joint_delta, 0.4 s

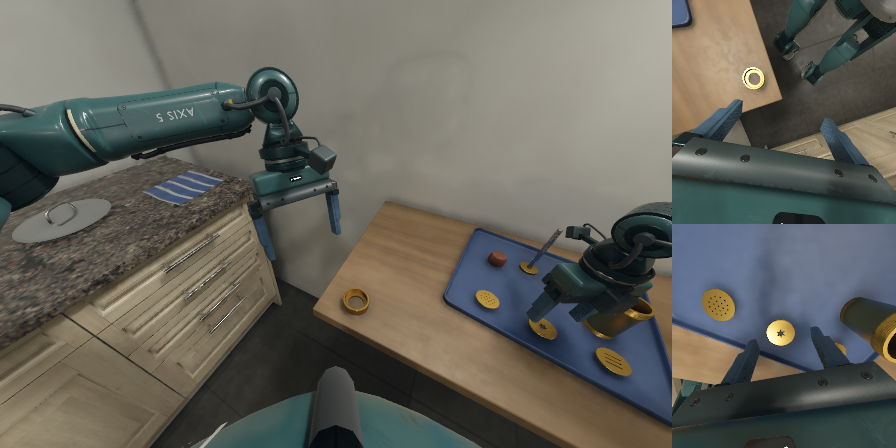R joints 63 91 -68 119 -92 86 -152, 336 -416 57, 0 0 -100, 1 -100 0, 72. L joints 105 28 -89 97 -60 93 -78, 394 53 196, -24 -15 -96, -51 86 0, 110. Torso joints 414. Base. Camera 115 0 453, 78 0 -63, 0 -100 0

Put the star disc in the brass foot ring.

R486499489498487477501500 L476554490533540422615500 B500500500
